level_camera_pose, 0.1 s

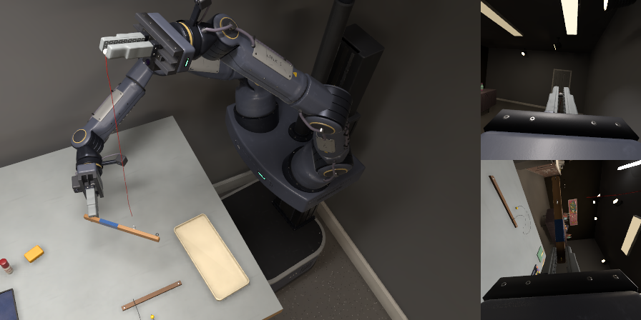R -260 1039 579, 24 8 -97, -2 -100 -9, 17. L -145 470 551, -72 -32 -61, -64 -3 77, 9. Camera 1240, 9 80 60, 99 -11 0
R435760395524508403498400491017 L464618388428468439436497577009

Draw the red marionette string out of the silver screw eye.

R438762395522512403494401487000 L462619387426472439437498578008
